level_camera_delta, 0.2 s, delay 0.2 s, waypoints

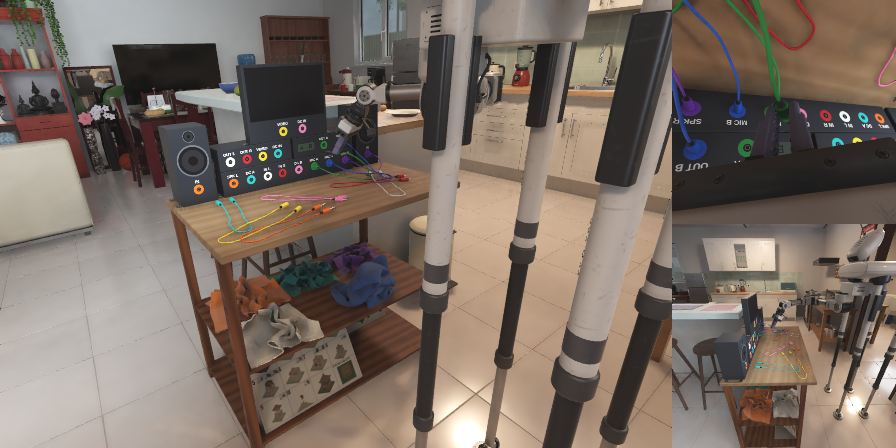R -8 285 1358, -48 85 23, -43 0 -90, 13. Base. Camera 1209, -2 39 92, 100 5 0

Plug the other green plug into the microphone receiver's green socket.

R495495540500536500488 B500500500
